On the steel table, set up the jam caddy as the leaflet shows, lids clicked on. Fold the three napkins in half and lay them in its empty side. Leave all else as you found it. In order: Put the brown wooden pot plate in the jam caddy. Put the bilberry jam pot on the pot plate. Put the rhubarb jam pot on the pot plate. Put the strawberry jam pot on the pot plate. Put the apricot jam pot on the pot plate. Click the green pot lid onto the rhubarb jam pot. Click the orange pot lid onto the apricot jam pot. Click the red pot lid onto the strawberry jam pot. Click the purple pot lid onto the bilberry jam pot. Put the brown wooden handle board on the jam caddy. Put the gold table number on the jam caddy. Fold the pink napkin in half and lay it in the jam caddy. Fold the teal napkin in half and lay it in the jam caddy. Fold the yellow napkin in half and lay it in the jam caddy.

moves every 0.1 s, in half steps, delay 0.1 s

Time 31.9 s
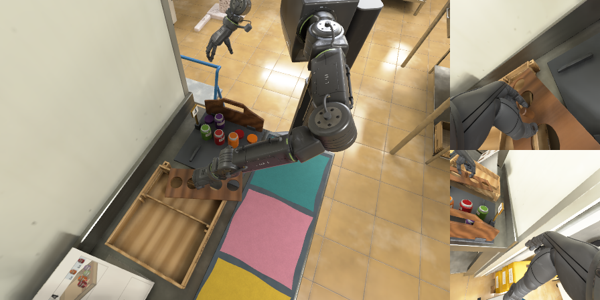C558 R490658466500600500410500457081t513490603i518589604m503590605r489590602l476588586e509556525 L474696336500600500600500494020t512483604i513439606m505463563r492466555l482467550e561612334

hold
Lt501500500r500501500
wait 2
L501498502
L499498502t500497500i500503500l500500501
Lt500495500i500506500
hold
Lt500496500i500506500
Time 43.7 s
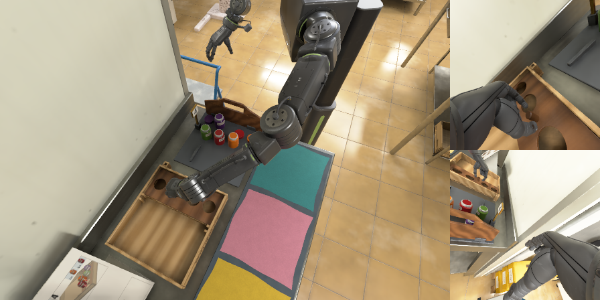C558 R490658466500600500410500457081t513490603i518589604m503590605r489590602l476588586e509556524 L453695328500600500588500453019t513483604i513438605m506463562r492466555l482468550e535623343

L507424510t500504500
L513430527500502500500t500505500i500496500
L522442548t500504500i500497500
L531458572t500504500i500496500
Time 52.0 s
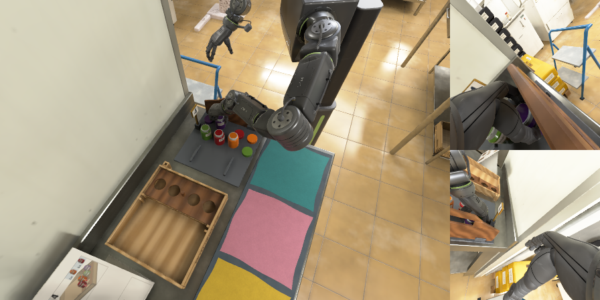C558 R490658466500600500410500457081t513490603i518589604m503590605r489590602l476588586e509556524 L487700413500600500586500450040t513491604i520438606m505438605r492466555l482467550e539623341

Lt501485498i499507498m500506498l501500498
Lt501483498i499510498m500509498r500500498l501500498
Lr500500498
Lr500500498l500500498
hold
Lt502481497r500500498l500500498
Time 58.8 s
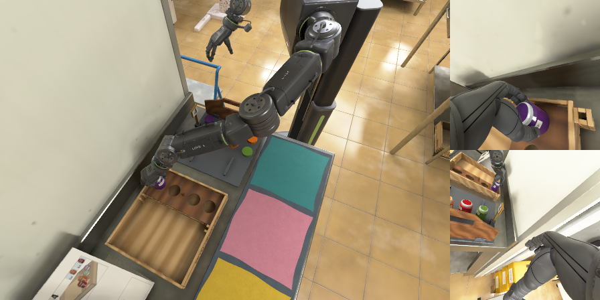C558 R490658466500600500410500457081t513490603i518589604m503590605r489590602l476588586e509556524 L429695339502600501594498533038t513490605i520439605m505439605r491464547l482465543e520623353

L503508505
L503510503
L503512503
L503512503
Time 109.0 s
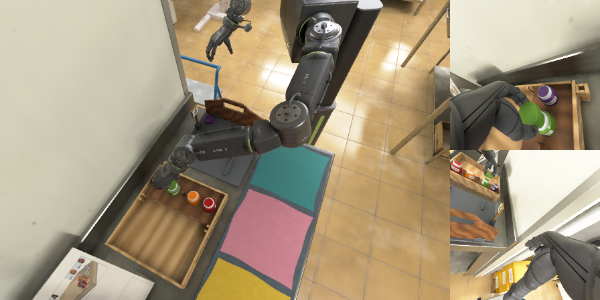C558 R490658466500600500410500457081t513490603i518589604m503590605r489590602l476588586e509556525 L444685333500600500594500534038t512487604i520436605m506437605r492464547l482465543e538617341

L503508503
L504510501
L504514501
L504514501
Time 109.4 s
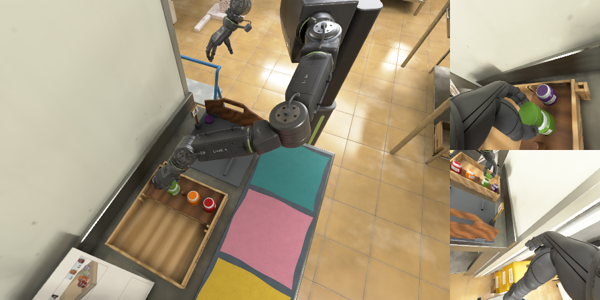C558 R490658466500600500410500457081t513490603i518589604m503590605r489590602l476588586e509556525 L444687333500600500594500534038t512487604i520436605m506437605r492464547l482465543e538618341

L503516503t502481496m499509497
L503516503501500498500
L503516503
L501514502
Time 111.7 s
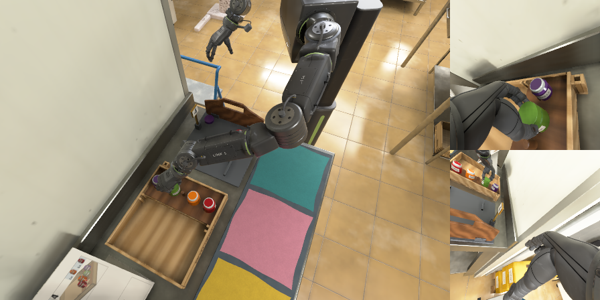C558 R490658466500600500410500457081t513490603i518589604m503590605r489590602l476588586e509556525 L445694333501600500594499534036t513485604i520437605m506437605r492464547l482465543e536621342

L503504503r500500499
hold
L504506501
hold
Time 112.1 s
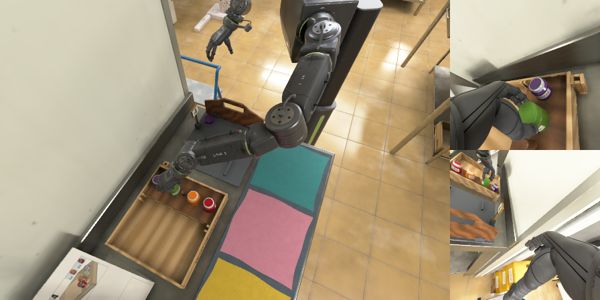C558 R490658467500600500410500457081t513490603i518589604m503590605r489590602l476588586e509556524 L445694333500600500594500534035t513485604i520437605m503437605r492464547l482465543e536621342

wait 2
L502508501
hold
L504512501
hold
L504514501
hold
L502516501
Lt504458482i497524493
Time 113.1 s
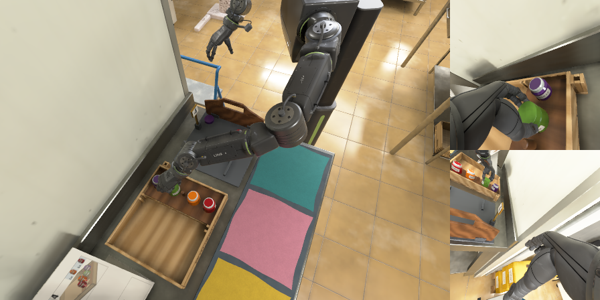C558 R490658467500600500410500457081t513490603i518589604m503590605r489590602l476588586e509556524 L445695333500600500594500534035t513485604i520437605m503437605r492464547l482465543e536621342

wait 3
L504516499
L504518499
L504520499
L504522499
L504524499
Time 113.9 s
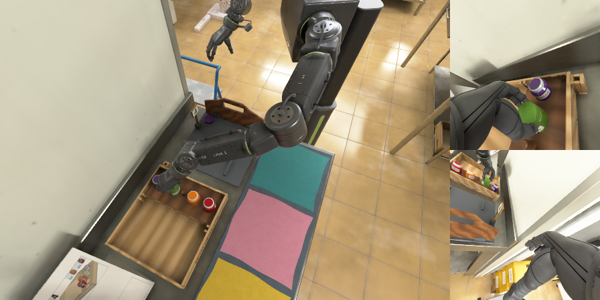C558 R490658467500600500410500457081t513490603i518589604m503590605r489590602l476588586e509556524 L445695333500600500594500534035t512485604i519437605m503437605r492464547l482465543e535621343

hold
hold
L504522499
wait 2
L504520499
L504516499
L504512499
L504508499
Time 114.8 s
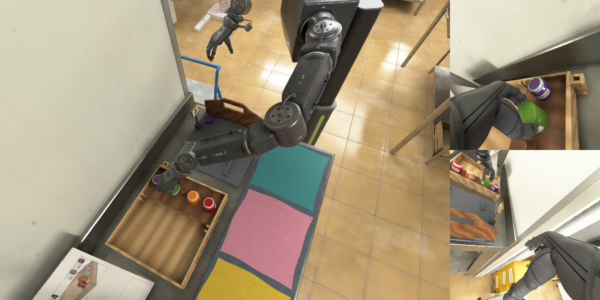C558 R490658467500600500410500457081t513490603i518589604m503590605r489590602l476588586e509556524 L445695333500600500594500534035t512485604i519437605m503437604r492464547l482465543e535621343

L504504499
L504498499
L504494499e498490499
L504490499
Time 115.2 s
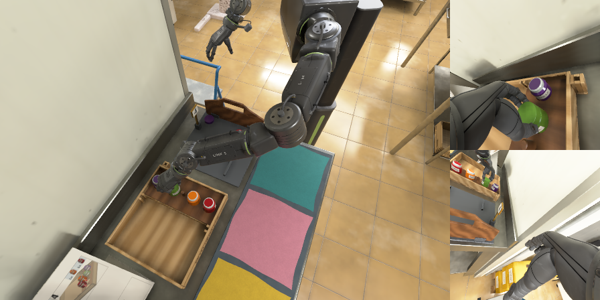C558 R490658467500600500410500457081t513490603i518589604m503590605r489590602l476588586e509556524 L445695333500600500594500534035t512485604i519437605m503437604r492464547l482465543e536621342

L506486502
L505484504
hold
L503490503
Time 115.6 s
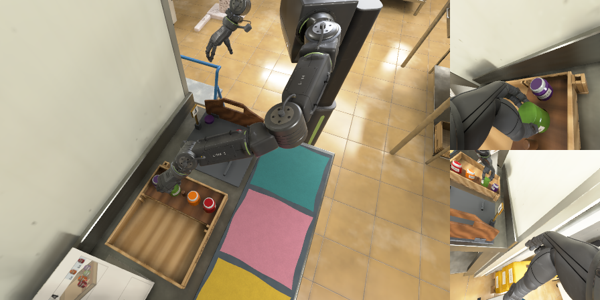C558 R490658466500600500410500457081t513490603i518589604m503590605r489590602l476588586e509556525 L445693333501600500594499534035t512485604i519437605m503437605r492464547l482465543e536619342

L501492502
L501494502
hold
hold
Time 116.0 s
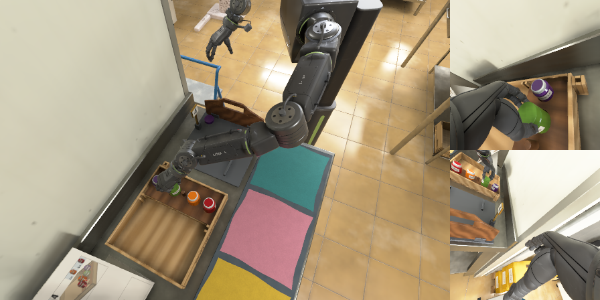C558 R490658466500600500410500457081t513490603i518589604m503590605r489590602l476588586e509556525 L445692333501600500594499534035t512485604i519437605m503437605r492464547l482465543e536619342

L503500503t504460484i498521494m502521493
Lt503466488i499518495m502518494
L503504503t503470490i499516496m501516495
L503506503t503473492i499514497m500515496
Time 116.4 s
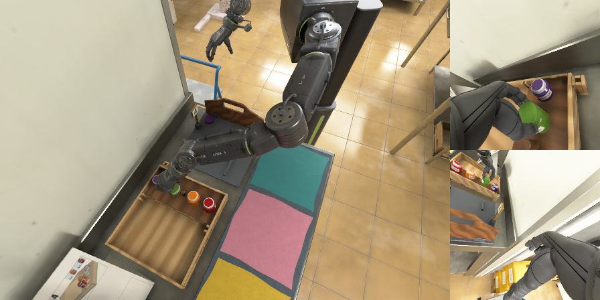C558 R490658466500600500410500457081t513490603i518589604m503590605r489590602l476588586e509556525 L445693333501600500594499534036t512485604i521437605m505437605r492464547l482465543e536619342

L503506503t502475493i498513497m500514496
L503504503t502477494i498512497m500513496
L503504503t502478495i498511498
Lt502479495m499512497
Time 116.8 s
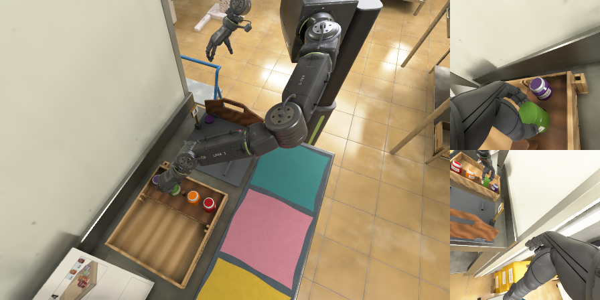C558 R490658466500600500410500457081t513490603i518589604m503590605r489590602l476588586e509556525 L445694333501600500594499534036t513486604i520437605m505437605r492464547l482465543e536620342

hold
Lt503479495i499510498m500511497
Lt503480496
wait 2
Lt501490499i499505500m500506499
Lt500499500i500499500m500500501
L501496504t500501500m500499500
Lt500501500i500498500m500498500
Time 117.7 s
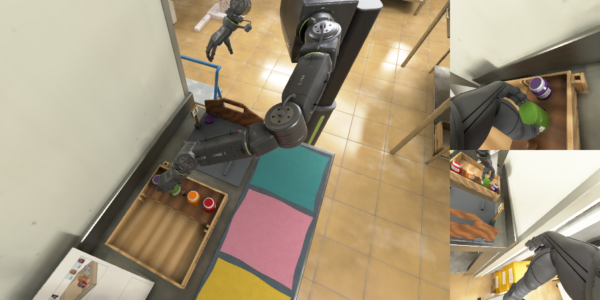C558 R490658466500600500410500457081t513490603i518589604m503590605r489590602l476588586e509556525 L445694333501600500594499534040t513488605i520435606m505435606r492464547l482465543e536620342

Lt500502500i500498500m500498500
Lt500502500i500497500m500497500
Lt500507500i500493500m500493500r500500502l500501502
L504498501t500505500m500494500r500501503l501502503
Lr500502506l500502505
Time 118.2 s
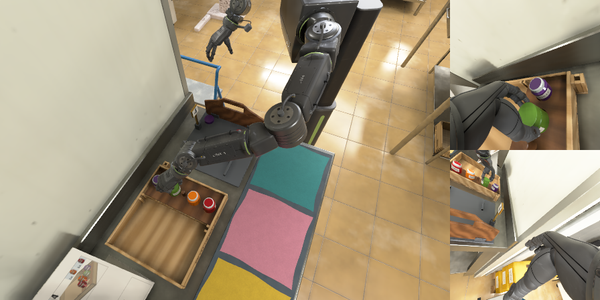C558 R490658466500600500410500457081t513490603i518589604m503590605r489590602l476588586e509556525 L445694333501600500594499534049t513492605i521430606m505430605r492464548l482465544e536620342

Ll500500503
Lr500500503l500500502
Lt500499500r500500503l500500501
Lr500500502l500500501
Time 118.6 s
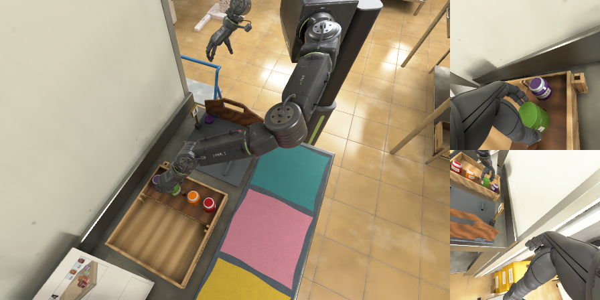C558 R490658466500600500410500457081t513490603i518589604m503590605r489590602l476588586e509556525 L445694333501600500594499534054t513494605i520428606m505428605r492466554l482467548e536620342

Ll500500501
Lr500500501l500500501
hold
L501496502t500501500i499499500m501499500
L503490503l501500501
L505480506t500502500i500498500m500498500
L507460506t500502500
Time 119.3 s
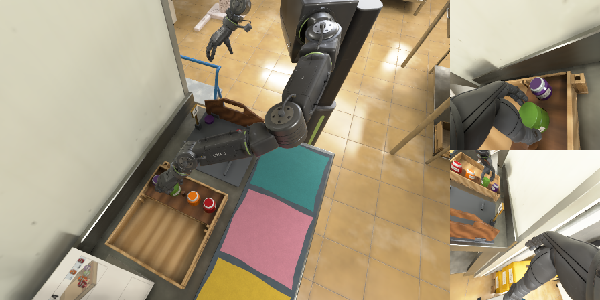C558 R490658466500600500410500457081t513490603i518589604m503590605r489590602l476588586e509556525 L445693333501600500594499534055t513494605i520427606m506427605r492466555l482467550e536620342

L512444508499502502500
L529450521498512499500
L548466537500524500500
L565484550500532500500
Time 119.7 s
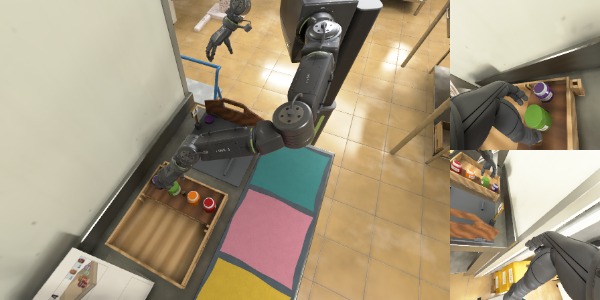C558 R490658466500600500410500457081t513490603i518589604m503590605r489590602l476588586e509556525 L449686336500600499596500528057t513495605i520426606m505426605r492466555l482467550e542616339

L575496557500538500500
L580502561500540500500
L580504563502538499500
L578504562502538499500
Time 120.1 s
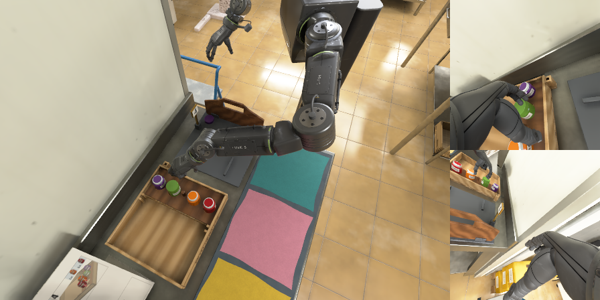C558 R490658466500600500410500457081t513490603i518589604m503590605r489590602l476588586e509556525 L461686345500600499600500507057t513496605i520426606m505426605r492466555l482467550e554614335

L576504561502538499500
L576504561502538501500
L578504560500538500500
L578504560501538498500
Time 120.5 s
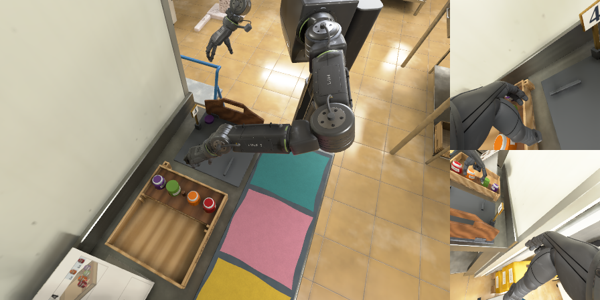C558 R490658466500600500410500457081t513490603i518589604m503590605r489590602l476588586e509556525 L474686355499600499599500485057t513496605i520426606m505426605r492466555l482467550e563613334

L578506560501538498500i500499500
L578506562502540499500t500495500i499502500m500503500
L580506563502540499500t500499500i500501500m500501500
L580506563502540499500t500494500i500503500m500503500r500500499
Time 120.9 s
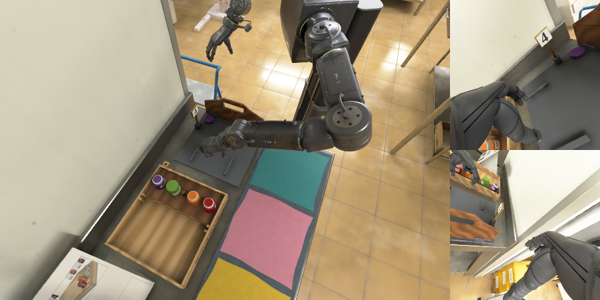C558 R490658466500600500410500457081t513490603i518589604m503590605r489590602l476588586e509556525 L485687363500600499594500466055t513494605i520426606m505427605r492466555l482467550e569611333

L580504563500538500500t500502500i500500499m500499500r499500500
L578504562500538500500e535494502
L576504561502538499500i500499500e533496501
L576506560502538499500e529496502
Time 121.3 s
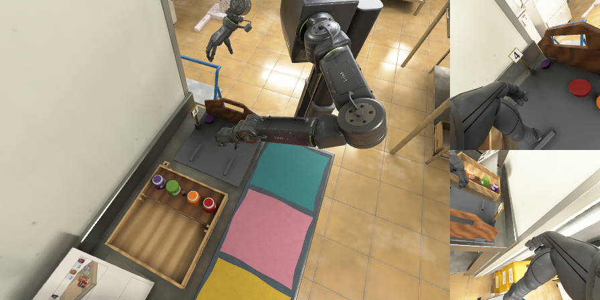C558 R490658466500600500410500457081t513490603i518589604m503590605r489590602l476588586e510556525 L500688375499600499582500443055t513494605i520427605m505427605r491466555l482467550e578609334

L578506560502538499500r501500500e527496501
L578506560500538500500
L576506560501538498500
L571518558501536498500
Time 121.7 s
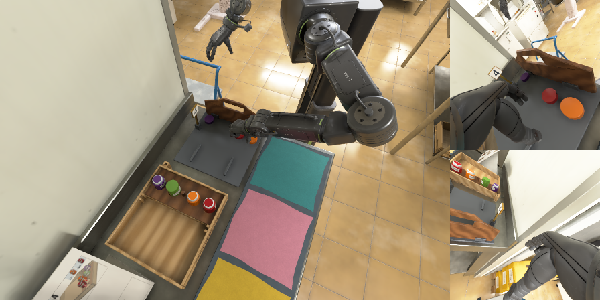C558 R490658466500600500410500457081t513490603i518589604m503590605r489590602l476588586e510556525 L511689383499600499570500428056t513495605i520427605m505427605r492466555l482467550e582608334

L563532556501530498500
L547554547
L529570536500510500500
L516574523
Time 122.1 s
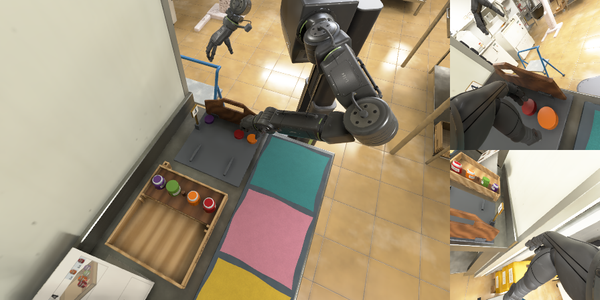C558 R490658466500600500410500457081t513490603i518589604m503590605r489590602l476588586e510556525 L521697392500600499557500418056t513495605i520427605m505427605r492466555l482467550e578610334

L508566515
L506552508
L505536506
L503520503
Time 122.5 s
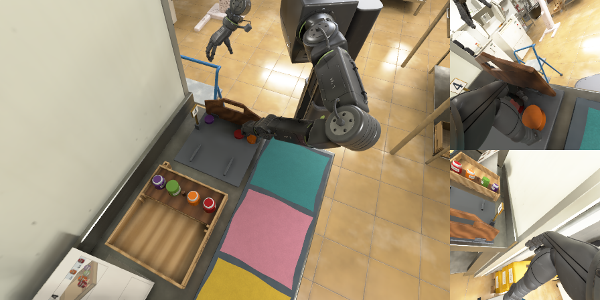C558 R490658466500600500410500457081t513490603i518589604m503590605r489590602l476588586e510556525 L522707394500600500557500418056t513495605i520427605m505427605r492466555l482467550e571614333

L503508503500500500500
L501502502
hold
hold
hold
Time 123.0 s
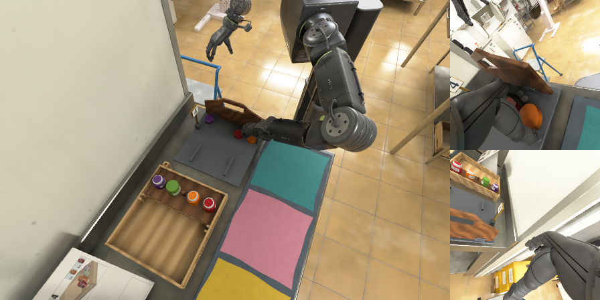C558 R490658466500600500410500457081t513490603i518589604m503590605r489590602l476588586e510556525 L522709394500600500557500418056t513495605i520427605m505427605r492466555l482467550e570615333

hold
hold
L500500500
hold
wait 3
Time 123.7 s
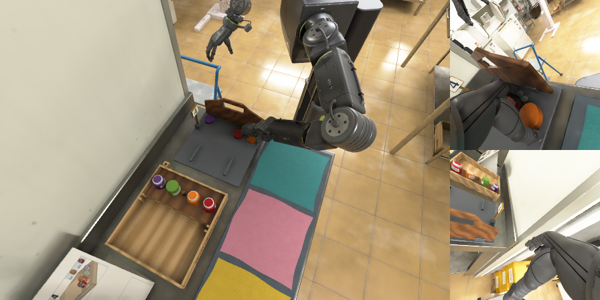C558 R490658466500600500410500457081t513490603i518589604m503590605r489590602l476588586e510556525 L522709393500600500557500418056t513495605i520427605m505427605r492466555l482467550e570615333

Lt500496500i500505500m500505500
hold
Li500505500m500505500
Lt500497500i500505500m500505500
Lt500497500i500505500m500505500
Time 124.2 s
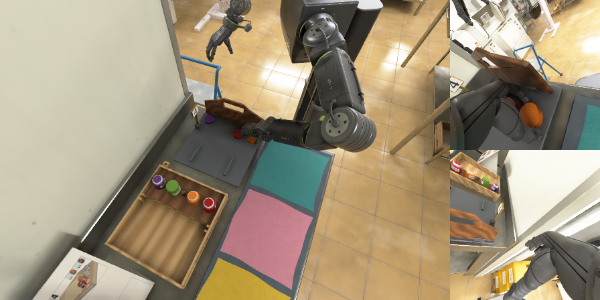C558 R490658466500600500410500457081t513490603i518589604m503590605r489590602l476588586e510556525 L522709393500600500557500418047t513492605i520432605m505432606r492466555l482467550e570615333

Lt500496500i500505500m500505500
Lt500496500i500505500m500505500
Lt500501500i500505500m500505500
Lt500497499i500501499m500502499
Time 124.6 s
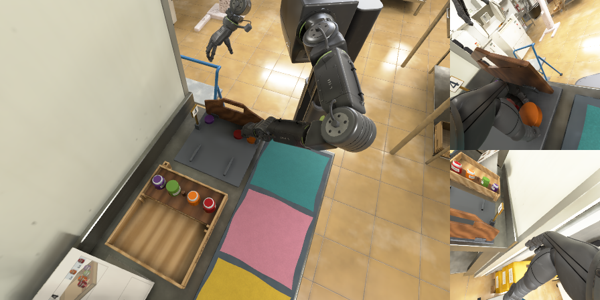C558 R490658466500600500410500457081t513490603i518589604m503590605r489590602l476588586e510556525 L522709393500600500557500418040t513490605i520437606m505437606r492466555l482467550e570615333

Lt501489498i499503499m500504498r499500498l500500499
Lt501480497i499506499m500505498l500500498
Lt501480497i499508499m500508498r500500497
Li499510499m500510498l500500498
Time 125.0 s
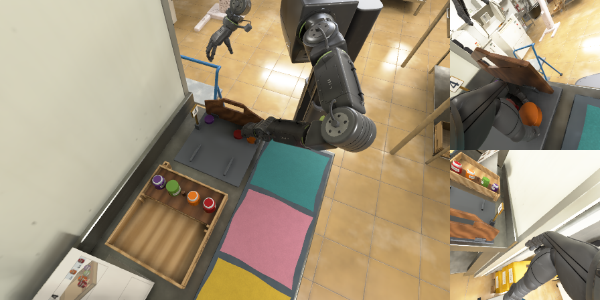C558 R490658466500600500410500457081t513490603i518589604m503590605r489590602l476588586e510556525 L522709393500600500557500418038t513487604i520437605m505437605r491466554l482467549e570615333

Li499511498m500511497r500500498l501500498
Lr500500498
Li499510498m500510497r500500498l500500498
hold
Lr500500498l500500498
L501496502
L502484501
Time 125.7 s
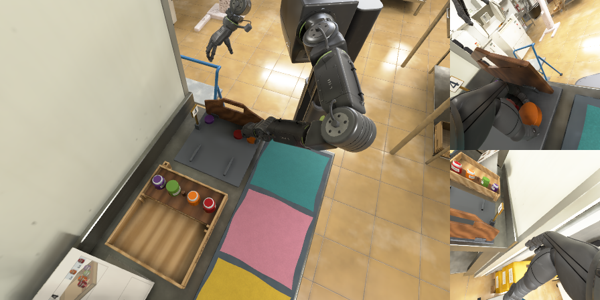C558 R490658466500600500410500457081t513490603i518589604m503590605r489590602l476588586e510556525 L522709393500600500557500418037t513488604i520438605m505438605r492466550l482467545e570615333

L499468498r500499498l500499498
L493454488500494500500
L483446479500488500500
L471454464500478500500
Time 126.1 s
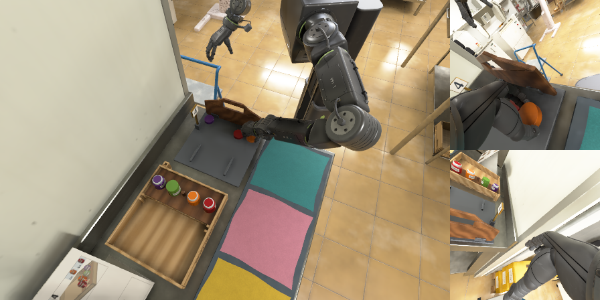C558 R490658466500600500410500457081t513490603i518589604m503590605r489590602l476588586e510556525 L521705392500600500557500418037t513488604i520438605m505438605r492466548l482466543e573613333

L459466453500468500500r499499499l500499500
L452476444500460500500
L449480439500458500500
L447482439499458502500
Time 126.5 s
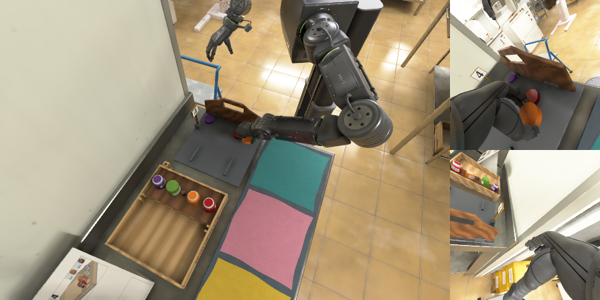C558 R490658466500600500410500457081t513490603i518589604m503590605r489590602l476588586e510556525 L514698384501600500572500431037t513488604i520438605m505438605r491465547l482465543e579609334

L447482439499458502500
L448482441499458502500
Re498500499 L448480441499458502500e502508501
L449480439498456501500
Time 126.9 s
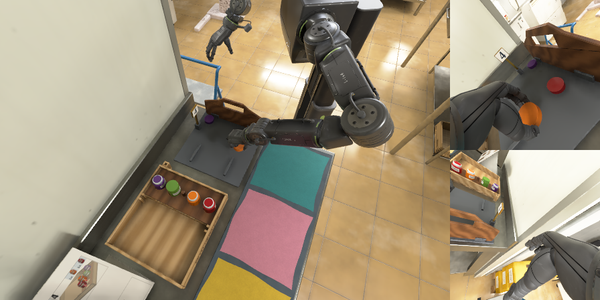C558 R490658466500600500410500457081t513490603i518589604m503590605r489590602l476588586e510556525 L504695373500600500587500451037t513488604i520438605m505438605r491465547l482465543e579610334

L447480439498456499500
L448482441500456500500
L446482441499458502500
L449480439499458502500
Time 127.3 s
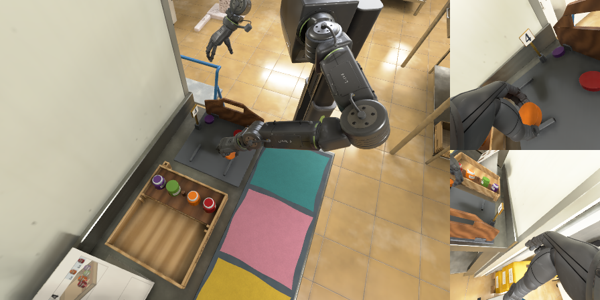C558 R490658466500600500410500457081t513490603i518589604m503590605r489590602l476588586e510556525 L495692363501600501597500475037t513488604i520438605m505438605r491465547l482465543e577611334

L447480439498456501500
L449480439498456499500
L448480441498456499500
L448480441499458502500
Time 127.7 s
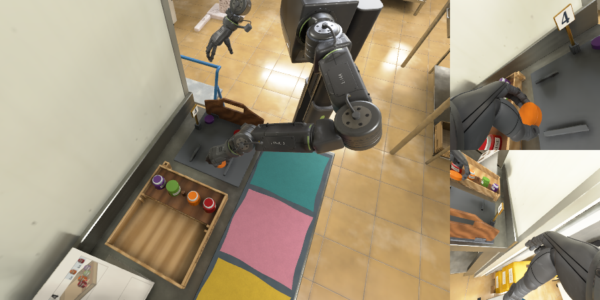C558 R490658466500600500410500457081t513490603i518589604m503590605r489590602l476588586e510556525 L486689352500600500600500500037t513488604i520438605m505438605r491465547l482465543e573611333

L447482439499458502500
L447482437498458501500
L447484437498460499500
L447490433498472499500
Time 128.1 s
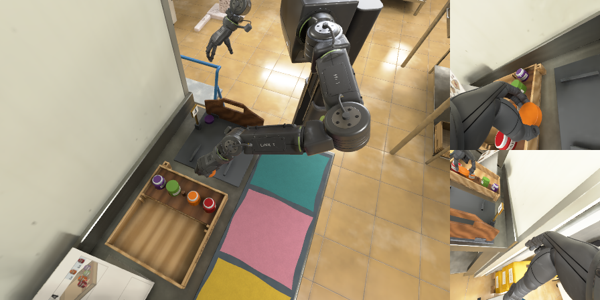C558 R490658466500600500410500457081t513490603i518589604m503590605r489590602l476588586e510556525 L476686341500600500597500525037t513488604i520438605m505438605r491465547l482465543e566612333

L446494428
L453498430
L461500439e457498504
L470500454
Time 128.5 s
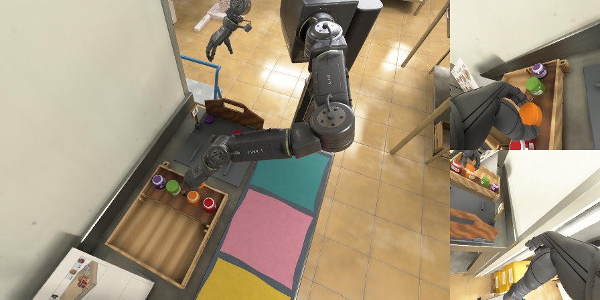C558 R490658466500600500410500457081t513490603i518589604m503590605r489590602l476588586e510556525 L468686330501600501594499534037t513488604i520438605m505438605r491465547l482465543e560613334

L478498467
L489498482
L496498493499500502500
hold
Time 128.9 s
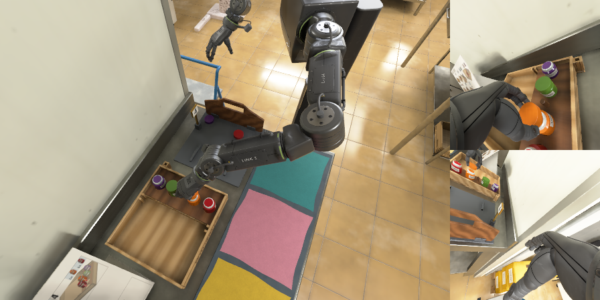C558 R490658466500600500410500457081t513490603i518589604m503590605r489590602l476588586e509556525 L464686323501600500594499534037t513488604i520438605m505438605r491465547l482465543e555613335

hold
hold
L503500503
L503504503
L503506503
